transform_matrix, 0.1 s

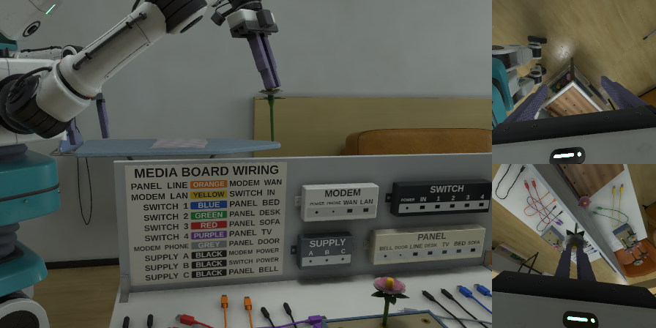R 494 -432 507, 7 -37 -93, 100 8 5, 13. L 380 206 314, 5 -14 -99, 95 30 0, 128. Base. Camera -272 -1004 538, 74 63 -23, 65 -76 2
right matrix: -0.056 0.996 0.071 0.494 0.927 0.078 -0.367 -0.432 -0.371 0.045 -0.928 0.507; gripper: 0.013
left matrix: -0.298 0.953 0.047 0.380 0.942 0.302 -0.144 0.206 -0.152 0.002 -0.988 0.314; gripper: 0.128
base: 0.000 0.000 0.000

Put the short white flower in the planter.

right matrix: -0.057 0.996 0.071 0.480 0.925 0.079 -0.372 -0.478 -0.376 0.045 -0.926 0.494; gripper: 0.000
left matrix: -0.298 0.953 0.047 0.381 0.943 0.302 -0.143 0.205 -0.151 0.002 -0.989 0.314
